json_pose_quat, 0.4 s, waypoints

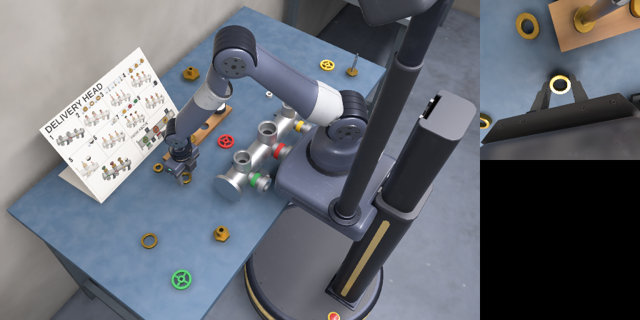R 433 264 822, 0 -1 -100, 2 -100 1, 39. Base. Camera -166 812 2026, 33 -48 -81, -81 -59 2
{"arm": {"position": [0.433, 0.264, 0.822], "rotation": [0.003, 1.000, 0.011, -0.002], "gripper": 0.039}, "base": [0.000, 0.000, 0.000]}

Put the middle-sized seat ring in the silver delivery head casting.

{"arm": {"position": [0.409, 0.248, 0.917], "rotation": [0.002, 0.997, 0.081, 0.000], "gripper": 0.001}}
